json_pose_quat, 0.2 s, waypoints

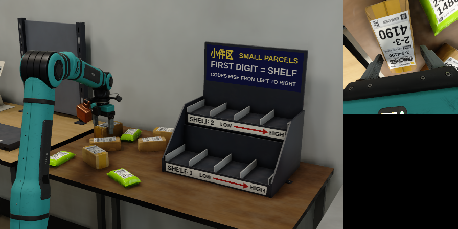R 689 327 48, 0 0 -100, 0 -100 0, 88. Camera -677 -1233 734, 73 62 -29, 65 -76 0
{"arm": {"position": [0.689, 0.327, 0.048], "rotation": [0.002, 1.000, 0.002, 0.000], "gripper": 0.088}}

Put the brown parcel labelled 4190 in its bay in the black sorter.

{"arm": {"position": [0.688, 0.327, 0.043], "rotation": [0.001, 1.000, 0.002, 0.000]}}
